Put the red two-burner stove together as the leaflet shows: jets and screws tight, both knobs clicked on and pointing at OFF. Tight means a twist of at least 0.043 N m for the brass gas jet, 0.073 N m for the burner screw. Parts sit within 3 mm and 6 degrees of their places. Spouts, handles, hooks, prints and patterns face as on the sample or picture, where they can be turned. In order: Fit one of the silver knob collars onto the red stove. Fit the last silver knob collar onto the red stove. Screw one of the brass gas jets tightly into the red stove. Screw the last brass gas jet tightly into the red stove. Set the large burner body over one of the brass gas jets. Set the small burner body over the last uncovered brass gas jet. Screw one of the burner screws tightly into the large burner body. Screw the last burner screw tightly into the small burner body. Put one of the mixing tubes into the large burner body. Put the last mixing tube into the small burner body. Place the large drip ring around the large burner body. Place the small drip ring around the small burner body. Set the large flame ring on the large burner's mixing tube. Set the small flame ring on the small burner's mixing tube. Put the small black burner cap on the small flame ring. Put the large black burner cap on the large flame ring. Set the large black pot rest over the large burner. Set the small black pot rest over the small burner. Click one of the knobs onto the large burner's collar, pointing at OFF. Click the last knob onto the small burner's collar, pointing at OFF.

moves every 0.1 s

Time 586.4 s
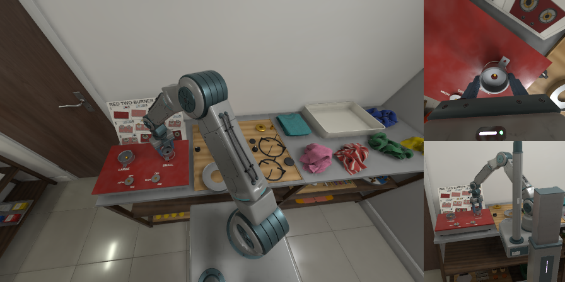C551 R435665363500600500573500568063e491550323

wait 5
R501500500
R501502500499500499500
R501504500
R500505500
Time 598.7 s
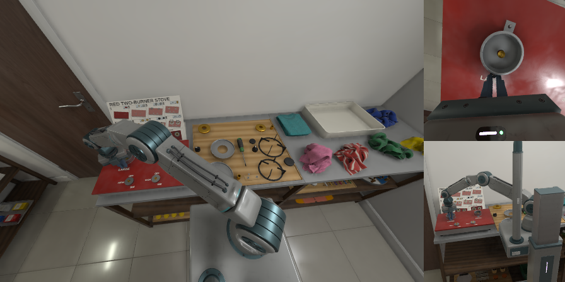C551 R380672343500600501588499547008e455579310

R500505500
R501504500
R500500500
hold
hold
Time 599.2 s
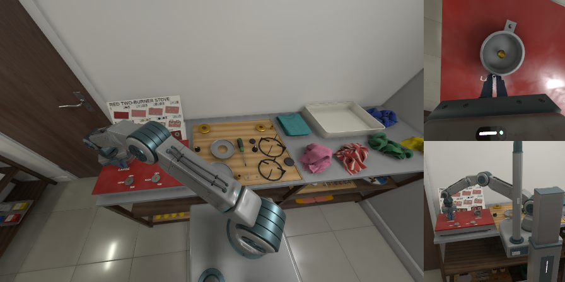C551 R380672343500600501588499547008e454580310

hold
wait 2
R500500500499520501500
R498500500499540501500
R498500500499551500500
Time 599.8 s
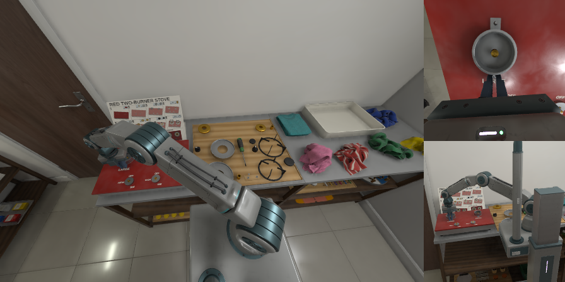C551 R379672343499600500598501522008e454580309

R498500500500551500500
R498500501500551500500
R498500501500548499500
R499500501500532499500
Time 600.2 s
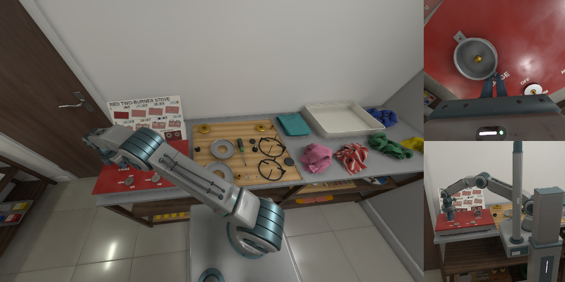C551 R378672343499600500588501453008e451581305

R500500501500509500510
R501500500500482500504
R502499499500460500500
R503499499500449501500
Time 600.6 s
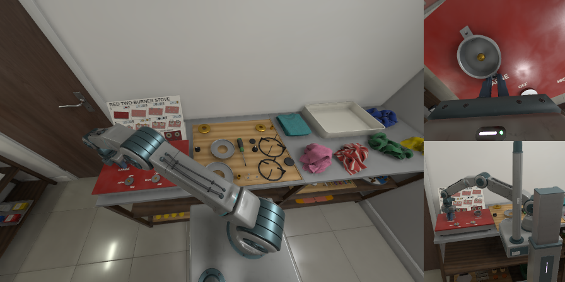C551 R379672343500600500597500476012e452581306

R503499499500447501500
R504500500500448500500
R503500500500448500500
R503500502500448500500
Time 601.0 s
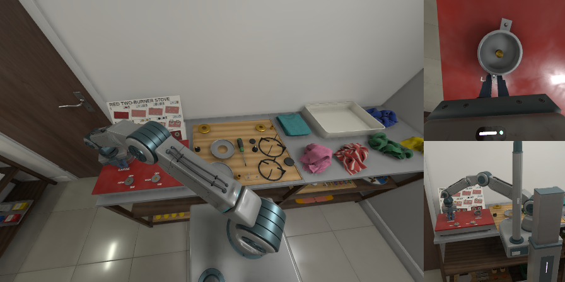C551 R380672343500600500592500540012e454580310

R503500502500451501500
R502500501500468501500
R501500500500490500488
R499500498500519499500
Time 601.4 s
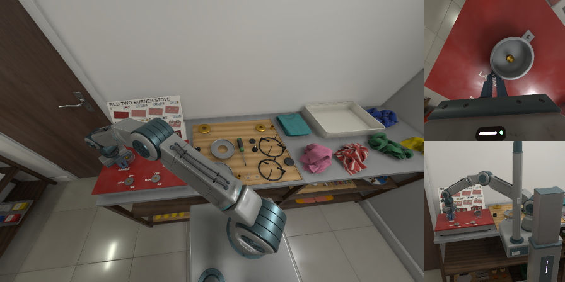C551 R380672343500600500567501575008e456579313

R499500499500542499500
R498500498500553500500
R498500499500555500500
R497500499500555499500
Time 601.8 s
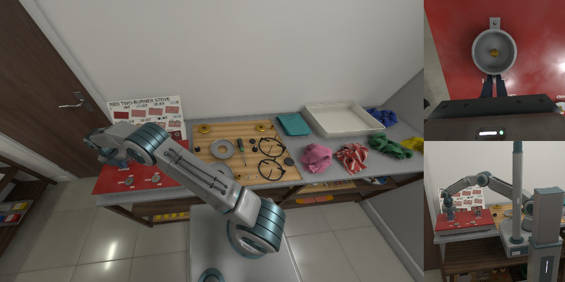C551 R379672343499600500599501511008e454579309

R497500500500555499500
R497500501500555500500
R498500501500552500500
R499500501500534500500
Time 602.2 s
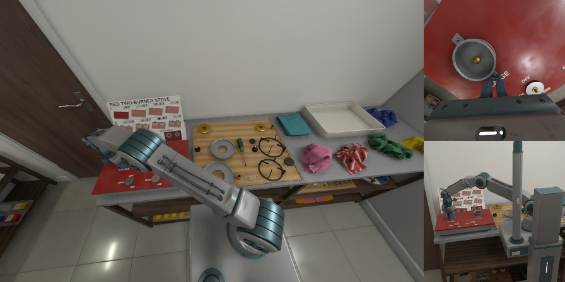C551 R378672343500600500581500441008e451581304

R500500500500510500510
R502500500500480500505
R503500499500458500500
R503499499500447501500
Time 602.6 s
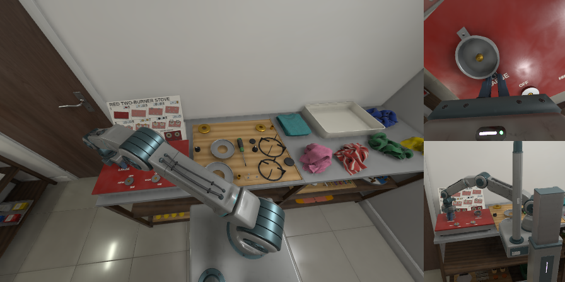C551 R378673343500600500593500462013e451581305

R503499499500445501500
R504500500500445500500
R504500501501445500500
R503500502500445500500
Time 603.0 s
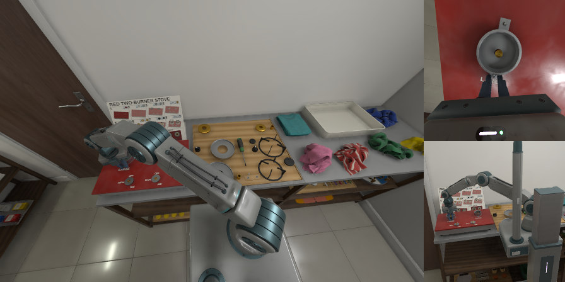C551 R380673343500600500593500538013e454579309

R503499502500449501500
R502500502500467500500
R501500500500490500487
R499500499500519500500
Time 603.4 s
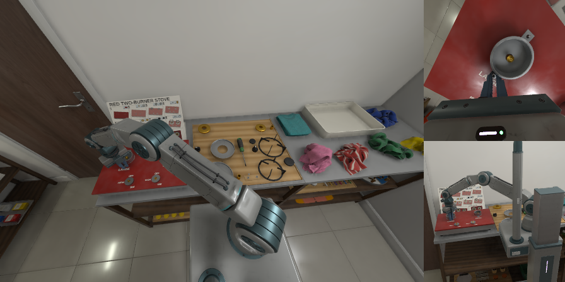C551 R380672343500600500567500574008e456579313

R499500499500542500500
R498500499500553500500
R497500499500555499500
R497500500500555499500
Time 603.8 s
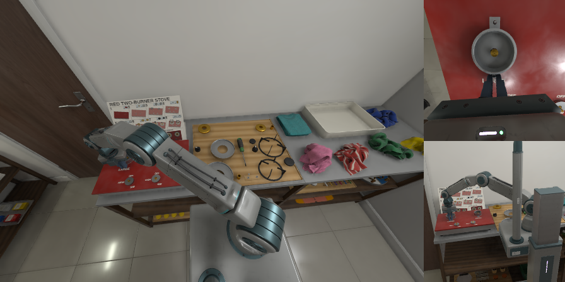C551 R379672342500600500599500511008e453579308

R497500500500555500500
R497500501500555500500
R498500502500552500500
R499500501500534500500e497502497
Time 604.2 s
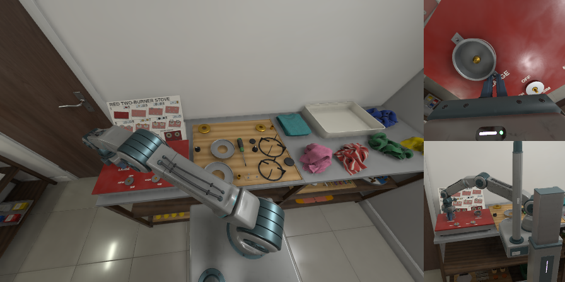C551 R378672343499600500581501441008e451581304

R500500501
hold
hold
R502500500500478500510
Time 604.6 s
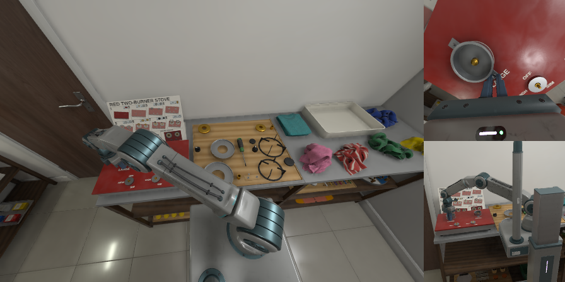C551 R378672343499600500579501439008e451581304

R503500499500457500505
R504500499500446500500
R504500499500445500500
R503499500500445500500
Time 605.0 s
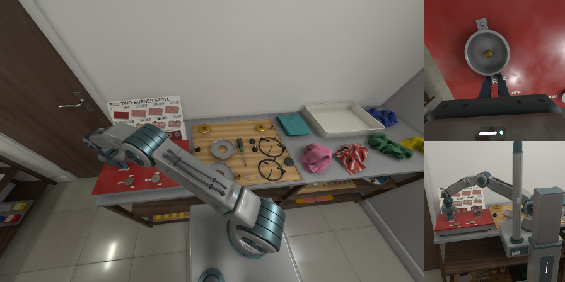C551 R379673343500600500600500510013e453580308

R503499501500445501500
R503500502500445501500
R503500502500448501500
R502500501500467500500
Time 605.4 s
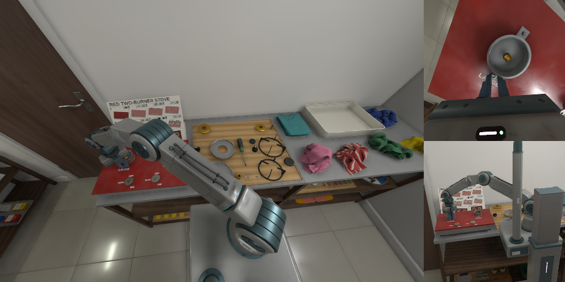C551 R380673343499600500572501569013e456579312

R501500500500490500487
R499500498500519500500
R499500499500542499500
R498500499500553499500
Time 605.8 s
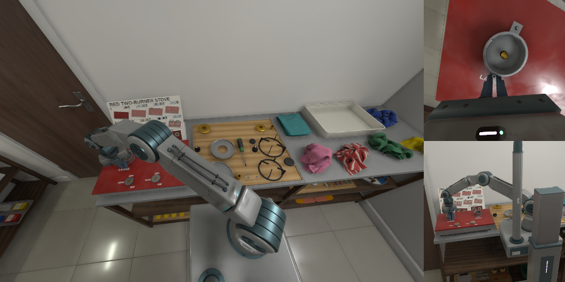C551 R380673343500600500588500548008e455579311

R498500499500555499500
R497500500500555500500
R497500500500555500500
R497500501500555499500
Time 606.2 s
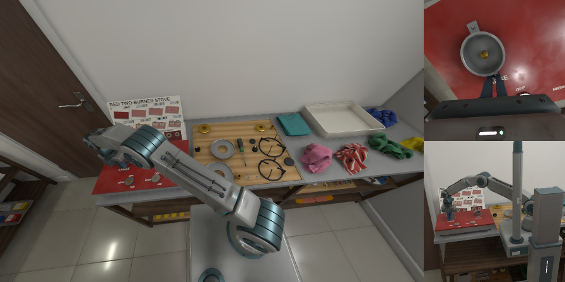C551 R379673343499600500596501473008e452580306

R498500501500552499500
R499500501500534500500
R500500500500510500510
R502500500500480500505
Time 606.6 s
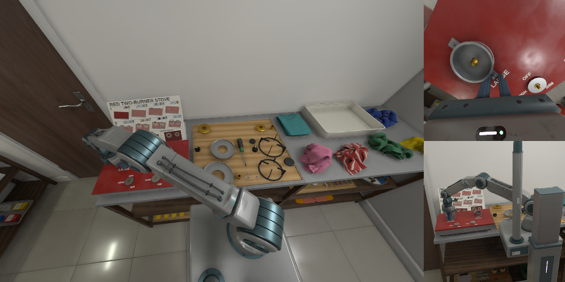C551 R378673343500600500580500441016e450581304

R502500499500458500500
R503500499500447501500
R503499500500445501500
R504499500500445501500
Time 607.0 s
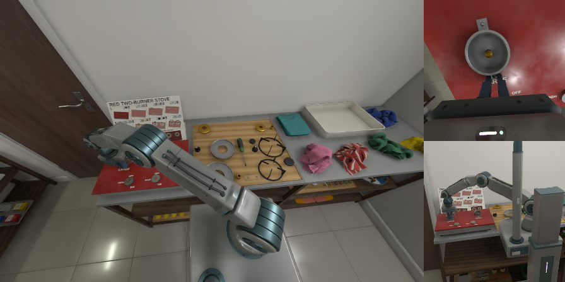C551 R379673343499600500600501500013e453580307

R504500501500445500500
R503500501500445500500
R502500502500448500500
R502500502500467501500
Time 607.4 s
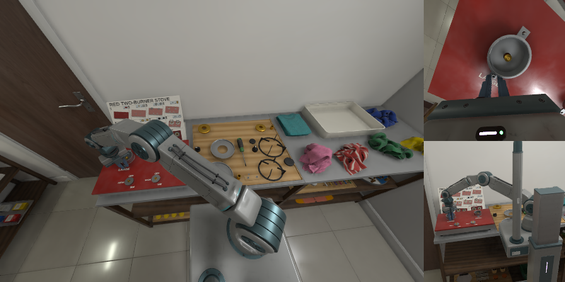C551 R380673343500600499567500574013e455580312

R501500500500490501487
R500499499500519500500
R499500499500542499500
R498500498500553499500
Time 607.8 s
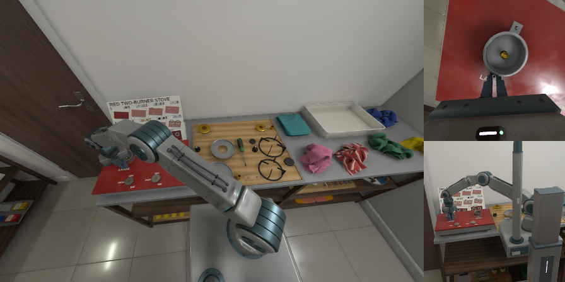C551 R380673343499600500588501548008e455579311

R498500499500555499500
R497500499500555499500
R497500500500555499500
R497500501500555500500
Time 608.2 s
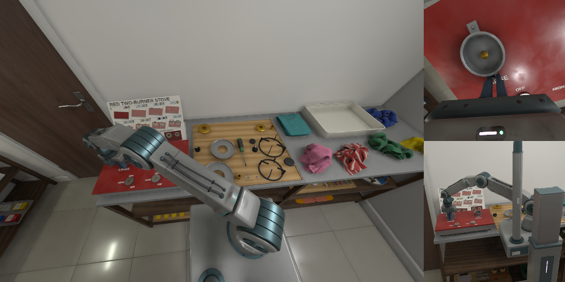C551 R379673343500600500596500473008e452580306

R498500501500552500500
R499500501500534500500
hold
hold
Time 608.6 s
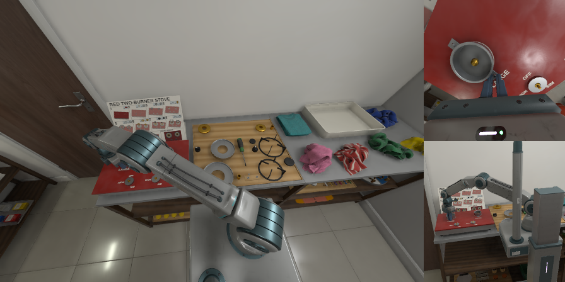C551 R378673343499600500578500437008e450581303

hold
R502500499501478500510e504498507
R503500499501457500505
R504499499500446500500
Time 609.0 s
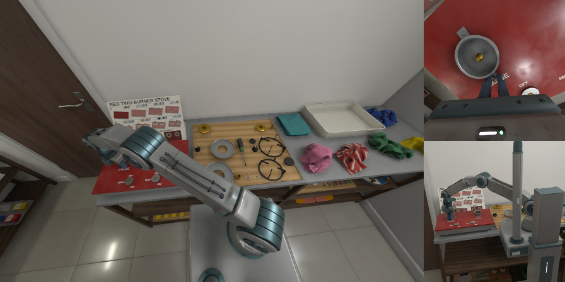C551 R379672343499600501596501471013e452580306

R503499500500445500500
R503500500500445500500
R503500500500445500500
R503500501500445500500
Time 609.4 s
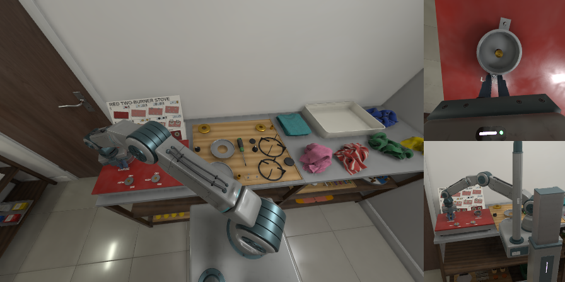C551 R380672343500600500588500547013e454579310

R503499502500449501500
R502500502499467500500
R501499501500490500487
R499500498500519500500
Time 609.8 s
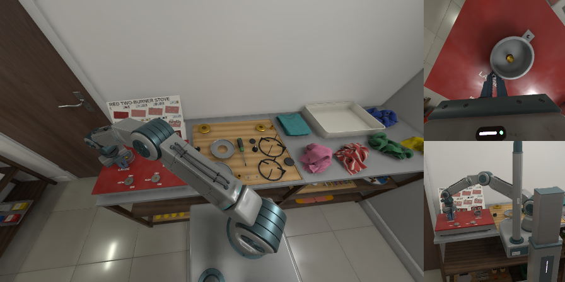C551 R380672343500600500567500574008e456580313

R499500499500541500500
R498500498500553500500
R498500499500556499500
R497500499500555499500
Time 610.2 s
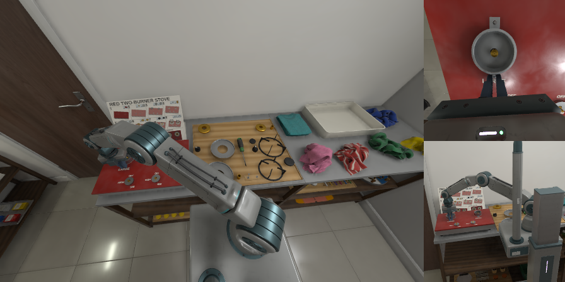C551 R379672343500600500599500511008e454579309

R497500500500555500500
R497500501500555500500
R498500501500552500500
R499500501500533500500
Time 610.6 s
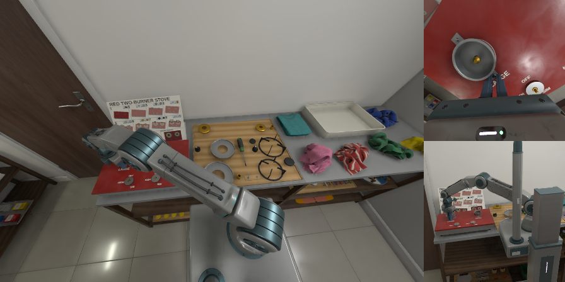C551 R378672343500600500585501447008e451581304

R500500500500510500510
R502500499500481500504
R503500499500459500500
R503500500500447500500
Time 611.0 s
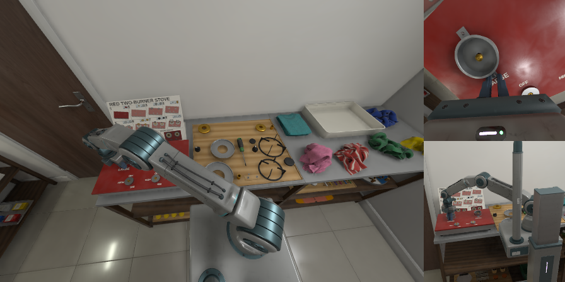C551 R379672343500600500596500471012e452580305

R503500500500445501500
R503499500500445501500
R504499501500445500500
R503500502500445500500
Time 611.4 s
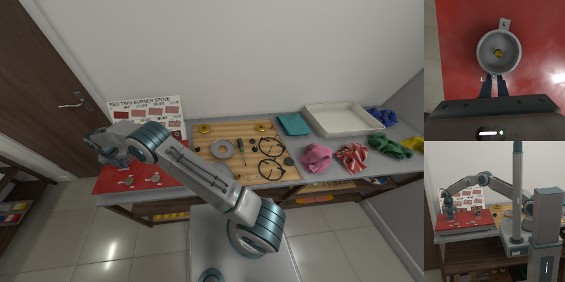C551 R380672343500600500589500546012e454579310

R503500501500448500500
R502500501500466500500
R501499500500490500488
R499500499500520500500
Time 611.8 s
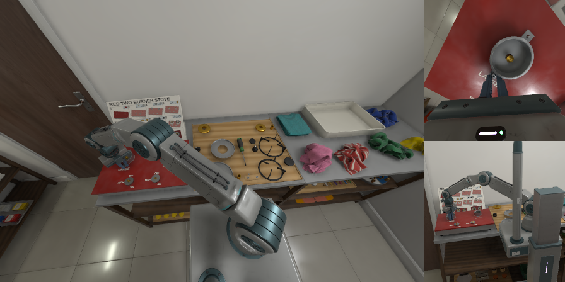C551 R380672343500600500567500574008e456579313

R498500498500542500500
R498500499500553500500
R497500499500555500500
R497500500500555499500
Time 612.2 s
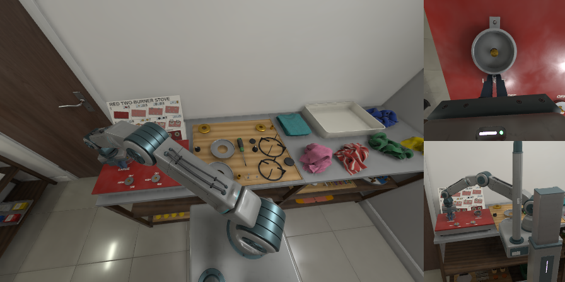C551 R379672343499600500599501511008e454579309

R497500500500555499500
R497500501500555499500
R498500501500551500500
R499500501500533500500
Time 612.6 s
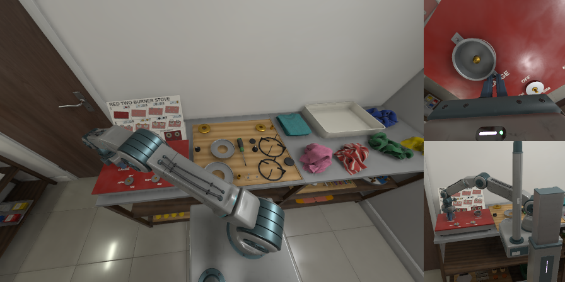C551 R378672343500600500581500442008e451581304

R500500501500514500500
hold
hold
R502500500500478500510
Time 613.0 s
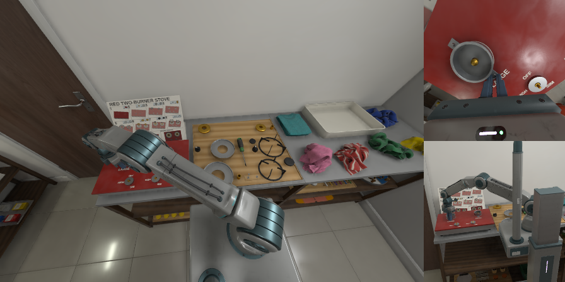C551 R378672343500600500579500439008e450581304

R503500499500456500504
R504500499500445501500
R504500499500445501500
R503500500501445501500
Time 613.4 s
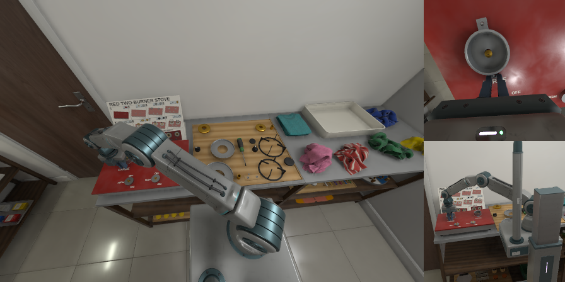C551 R379672343499600500600501500012e453579307

R503500501501445500500
R503500502500445500500
R503499502500449500500
R502499502500467500500
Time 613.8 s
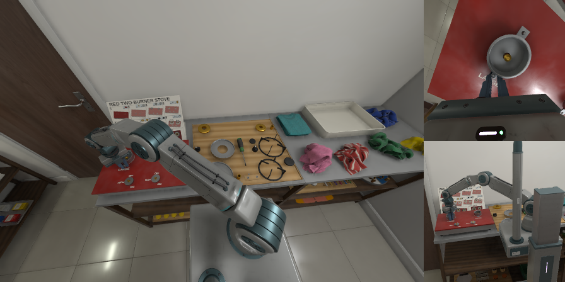C551 R380672343500600500568500574012e456579312

R500500500500490500488
R499500499500519500500
R499501499500542500500
R498501499500553500500
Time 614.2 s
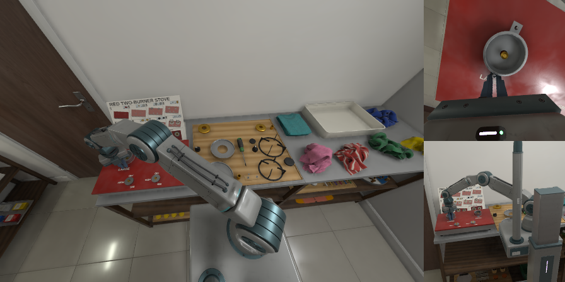C551 R380672343499600500588501548008e455579311

R497501499500555499500
R497501500500555499500
R497501500500555499500
R497501501500555500500
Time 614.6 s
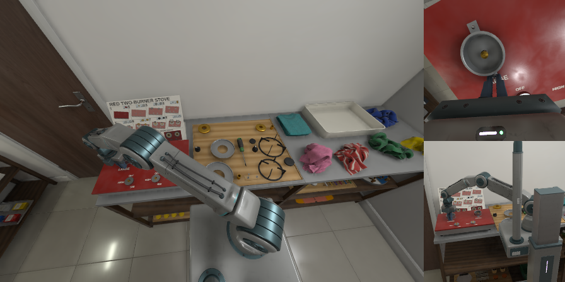C551 R379672343500600500598500482008e452580306

R498501501500552500500e495503494
R499501501500534500500
R500501500500510500510
R502501500500481500505
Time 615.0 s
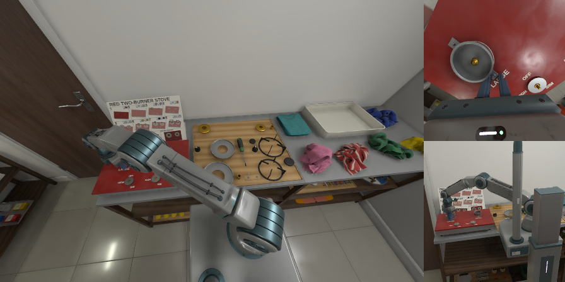C551 R378672343500600500581500441018e451581304

R503500499500458500500
R503500499500447501500
R503500499500445501500
R503500500500445500500
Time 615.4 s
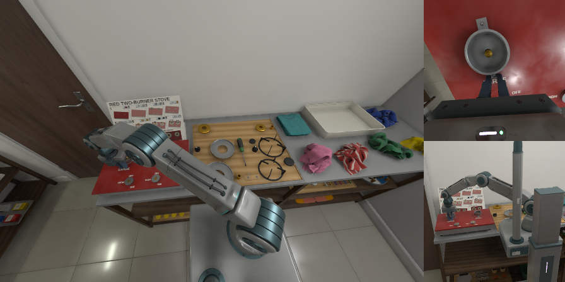C551 R379672343499600500600501509013e453579308

R503500501500445500500
R503500502500445500500
R503499502500448501500
R502500501500466500500
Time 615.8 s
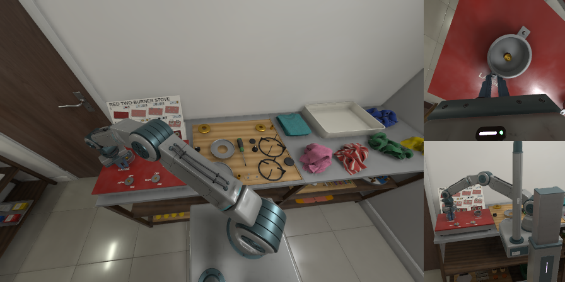C551 R380672343499600500567501574013e456579312

R501500500500490500487
R499500498500520500500
R498500499500542500500
R498500499500553500500
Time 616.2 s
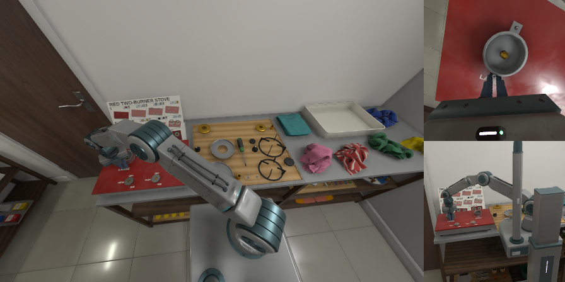C551 R380673343500600500588500548008e455579311

R497500499500555500500
R497500500500555499500
R497500500500555499500
R497500501500555500500
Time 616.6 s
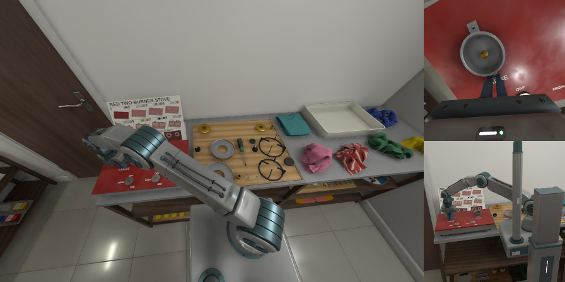C551 R379672343500600500598500482008e452580306

R498500502500551500500
R499500501500533500500
R500500501500514500500
hold
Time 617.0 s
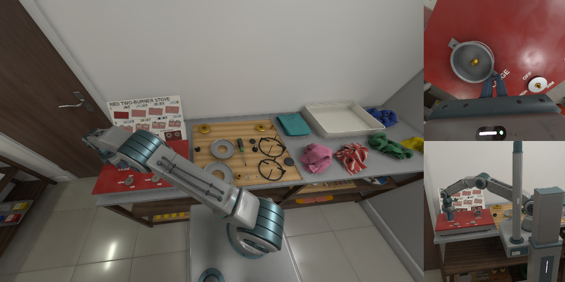C551 R378672343500600500578500437008e450581304

hold
R502500500500478500510
R503500499500456500504
R504500499500446501500
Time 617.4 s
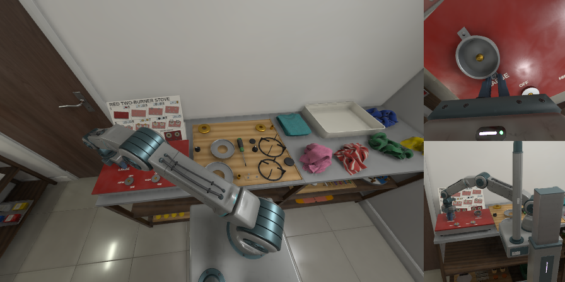C551 R379672343500600500596500471012e451581305

R504500499500445501500
R504500500500445500500
R503500501500445500500
R502499502500445500500
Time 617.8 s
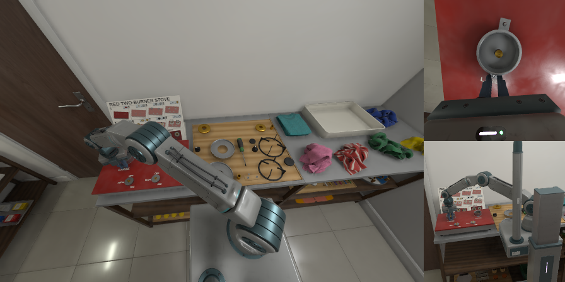C551 R380672343500600500589500547012e454579310

R502499502500448501500
R502500502500467501500
R501500500500490500488
R499500499500519499500
